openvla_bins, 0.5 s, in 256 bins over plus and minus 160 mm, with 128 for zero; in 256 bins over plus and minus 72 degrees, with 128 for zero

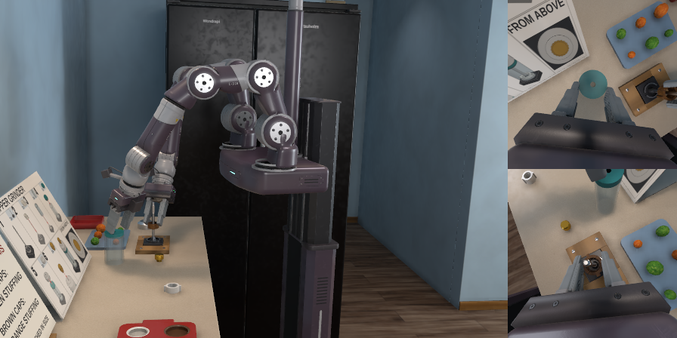R -322 166 1749, -14 90 -41, -98 -7 17, 34. L -394 165 1585, -37 85 37, 54 -13 83, 47. Base. Camera 1456, 4 -98 -18

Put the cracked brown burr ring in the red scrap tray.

125 57 120 129 130 128 62 185 146 83 128 101 127 124 128 128 128
